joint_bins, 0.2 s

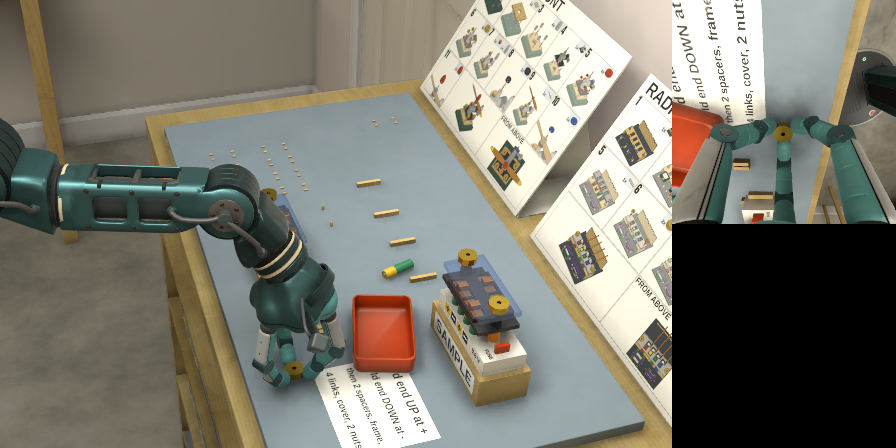R joints 43 13 75 -10 -50 -164, 393 -313 872, -1 0 -100, -58 82 0, 20, tips 0 -19 152, 16 9 152, -16 9 152. Torso joints 835. Base. Camera -174 -954 1737, 56 57 -61, 72 -69 2

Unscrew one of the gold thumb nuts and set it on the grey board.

128 128 129 128 127 128 40 128 126 128 128 129 128 126 129 128 128 128 128 128
